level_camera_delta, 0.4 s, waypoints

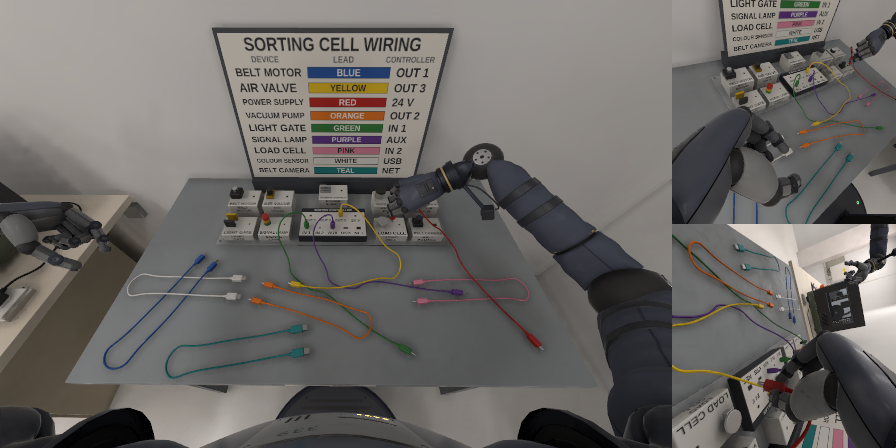R 150 461 420, -34 86 37, -86 -12 -50, 1, tips 17 35 124, 16 57 126, 7 45 63, -10 43 56, -22 42 51. L -410 337 214, 64 65 -41, -35 -23 -91, 16, tips 15 -25 125, 15 -68 125, 6 -43 75, -10 -40 66, -22 -39 60. Base. Head 0 50. Camera 1418, 0 77 64, 100 0 0

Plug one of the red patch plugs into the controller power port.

R426524577539488514499t501516494i502484494m500500500r500500500l501499500 L500500500t500500500i500500500m500500500r500500499l500500500 B500500500
